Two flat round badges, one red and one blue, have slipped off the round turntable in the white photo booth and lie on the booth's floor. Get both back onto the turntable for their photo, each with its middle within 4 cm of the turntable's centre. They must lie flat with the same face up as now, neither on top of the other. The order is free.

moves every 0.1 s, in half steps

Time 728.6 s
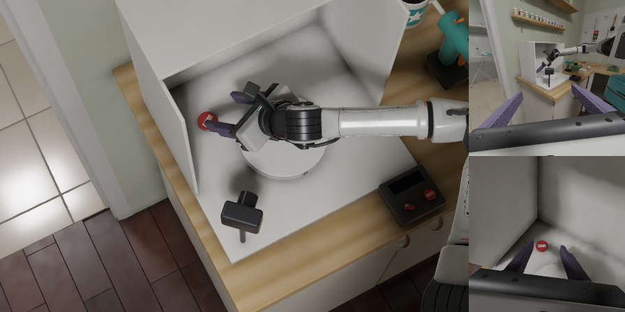C567 R485846420446572545564500577068e595785383 L458809266533518593594485470128e487830159

R466514507501498503500
R482510502
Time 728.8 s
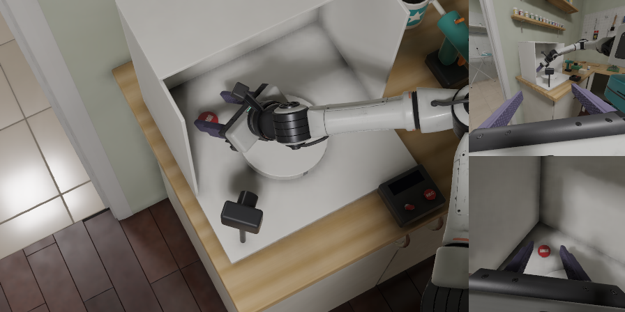C567 R481847421446571545564500577068e589778384 L458809266533518593594485470128e487830159

hold
hold
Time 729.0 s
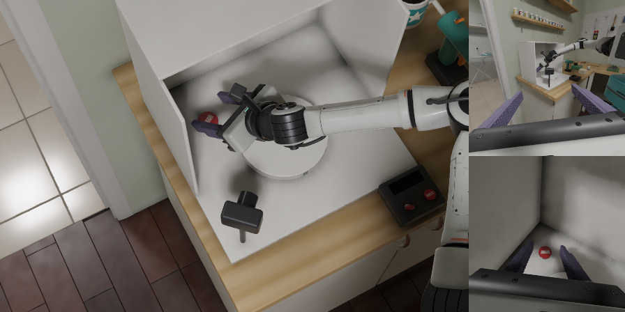C567 R480848421445571545563500577068e588777384 L458809266533518593594485470128e487830159

R500500500
R497502501
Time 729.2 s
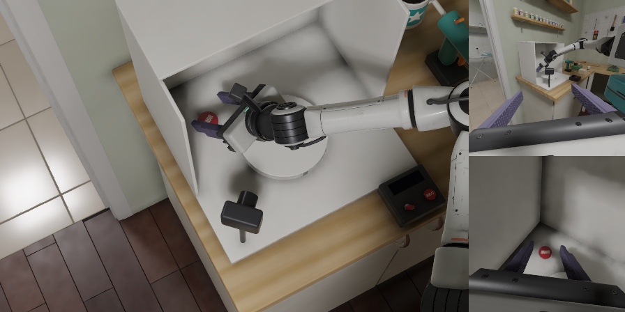C567 R480848421445571545563500578068e588777384 L458809266533518593594485470128e487830159

R494512506
R488524511
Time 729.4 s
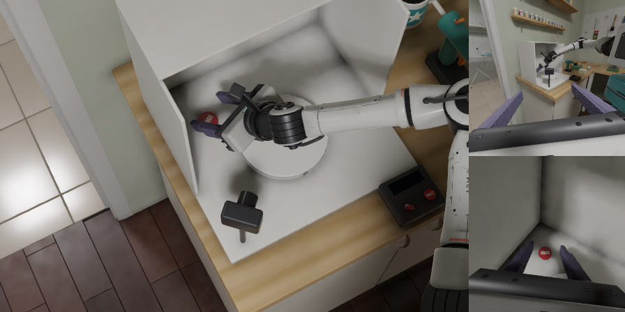C567 R479849422445571545563500578068e587776384 L458809266533518593594485470128e487830159

R488534511
R491538507
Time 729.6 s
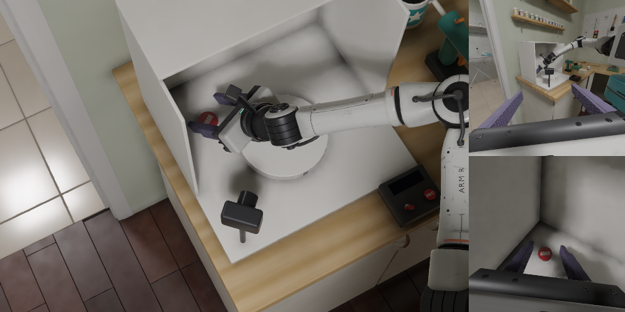C567 R478853423445571545563500578068e583773385 L458809266533518593594485470128e487830159

R496534505
R497530501
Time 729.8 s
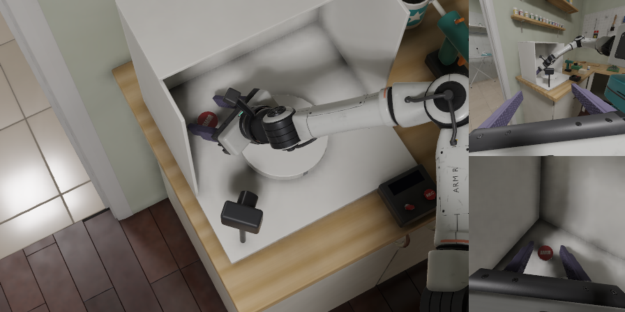C567 R477857423445571545563500577068e580772385 L458809266533518593594485470128e487830159

R498522499
R501514498
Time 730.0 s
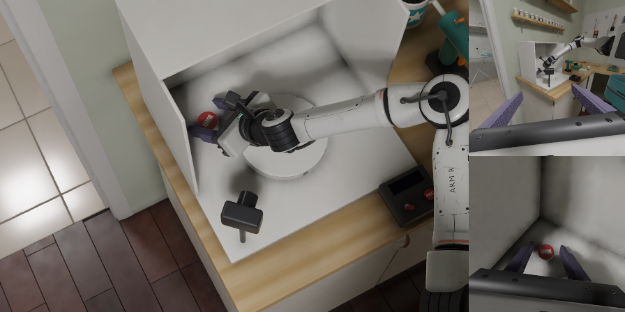C567 R477859423445571545563500578068e578773385 L458809266533518593594485470128e487830159

hold
R500502500
hold
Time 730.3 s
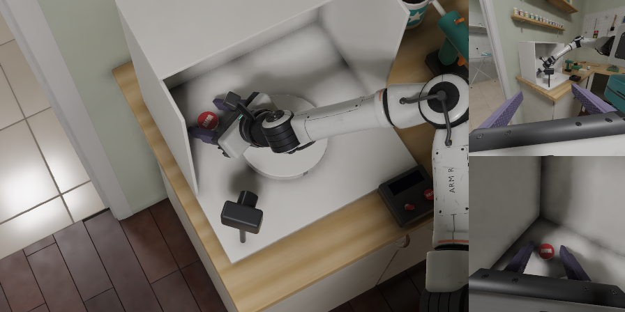C567 R477860423445571545563500578068e578773385 L458809266533518593594485470128e487830159

hold
R500500500500500500460
R500500500500500500460
R500500500500500500460
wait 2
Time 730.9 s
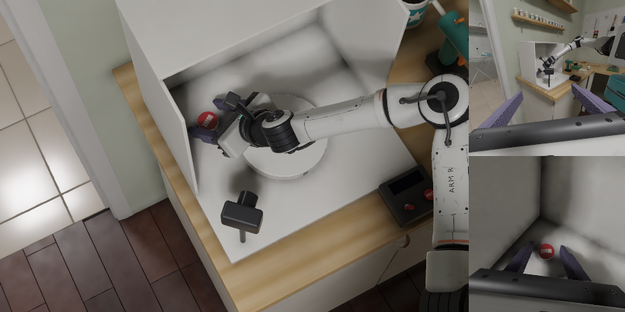C567 R477860423445571545563500578068e578773385 L458809266533518593594485470128e487830159

hold
R500500500500500500460
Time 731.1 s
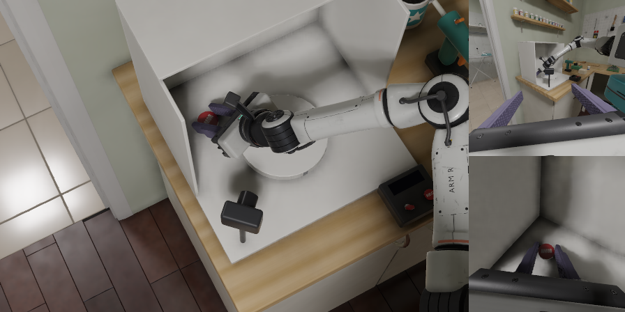C567 R477860423445571545563500578042e578773385 L458809266533518593594485470128e487830159

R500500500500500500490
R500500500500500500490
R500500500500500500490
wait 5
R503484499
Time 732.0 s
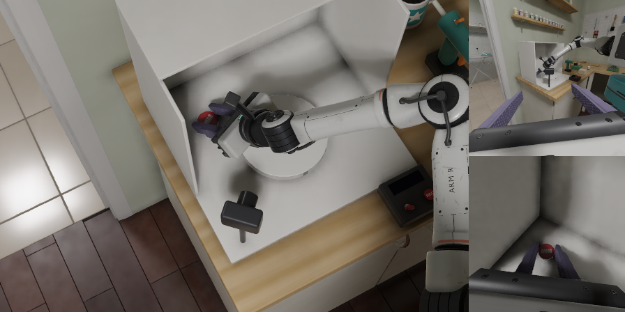C567 R477860423445571545563500578042e578773385 L458809266533518593594485470128e487830159

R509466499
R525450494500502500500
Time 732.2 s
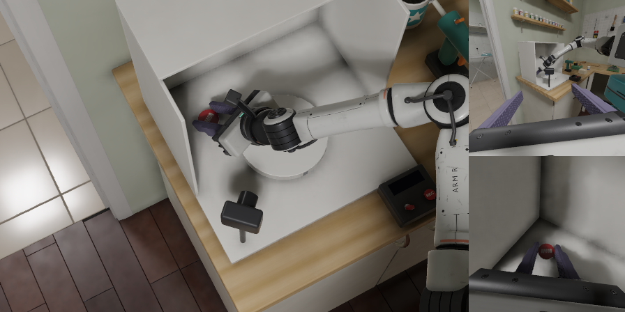C567 R478856423445571545563500578042e581773385 L458809266533518593594485470128e487830159

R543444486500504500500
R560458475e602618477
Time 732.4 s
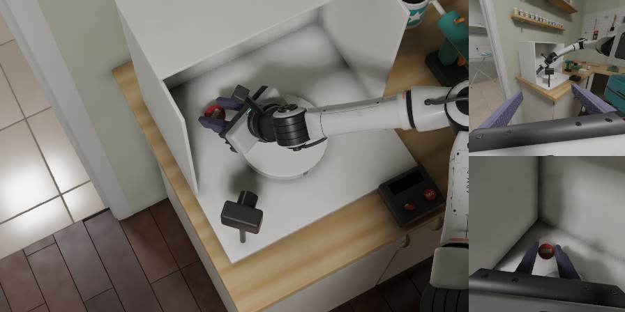C567 R483850422446571546564500577043e591780384 L458809266533518593594485469128e487830159

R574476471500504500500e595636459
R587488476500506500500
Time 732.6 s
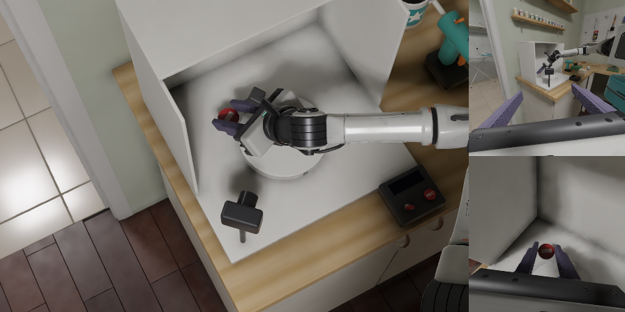C567 R490847418446571546565500576043e601795380 L458809266533518593594485469128e487830159

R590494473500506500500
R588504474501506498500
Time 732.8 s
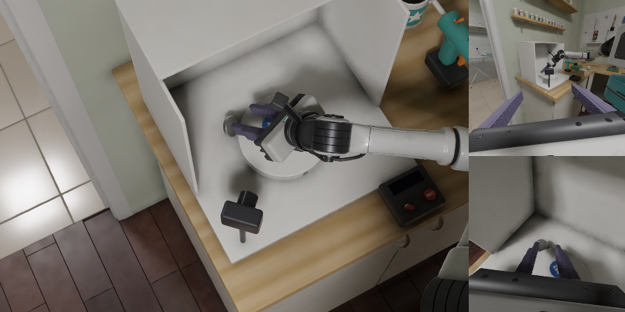C567 R500846415446570546566501575033e610807373 L458809266533518593594485469128e487830159

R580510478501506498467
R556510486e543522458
